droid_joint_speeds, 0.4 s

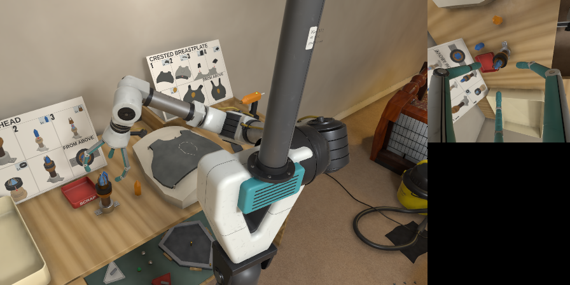R joints 62 4 -59 92 -133 98 102, 523 189 1017, 29 23 -93, -82 56 -12, 94, tips 0 -54 199, 46 27 200, -46 26 200. Torso joints 440. Camera -388 365 1800, 67 -44 -60, -50 -86 7

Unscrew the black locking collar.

[0.08, -0.25, 0.00, -0.61, 0.09, 0.12, -0.08, 0.59, 0.000, 0.026, 0.000, -0.020, -0.012, 0.002, 0.023, -0.013, 0.002, 0.000]
